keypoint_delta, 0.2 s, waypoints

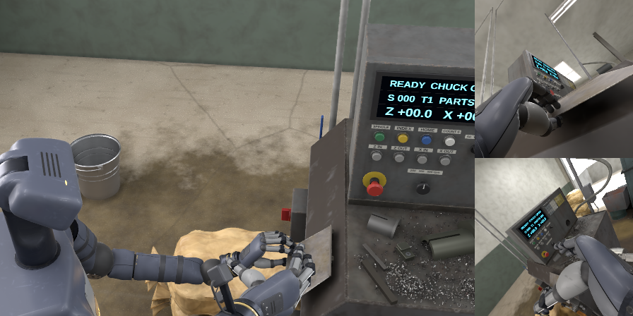R 41 798 740, -13 30 94, 99 -6 16, 96, tips 15 -12 123, 21 106 124, 4 106 125, -13 107 122, -28 104 102. L 128 1248 1160, 99 12 -5, -12 99 -5, 12, tips 14 -34 125, 21 -60 126, 4 -61 125, -12 -61 122, -28 -63 109. Camera 2308, -1 62 78, 100 1 0

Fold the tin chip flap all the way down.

R499500500 L510517499501487500499496500t501499499i500500500m500500500r500500500
